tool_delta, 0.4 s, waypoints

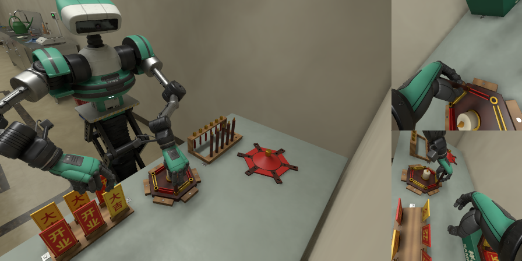R -285 449 394, 0 100 1, 98 -1 22, 52, tips 15 13 124, 24 80 125, 6 81 125, -10 40 66, -22 39 59. L -85 593 551, 0 100 3, -57 -2 82, 9, tips 16 -33 124, 24 -54 125, 6 -59 125, -10 -42 56, -22 -42 51. Base. Camera 689, 0 55 83, 100 1 0

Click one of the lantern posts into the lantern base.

R501500499500500500501t500499500m500500500r500500499l500500499 L500501477501500499514t500509500i500487500m500491500r500502502l500501502 B500500500
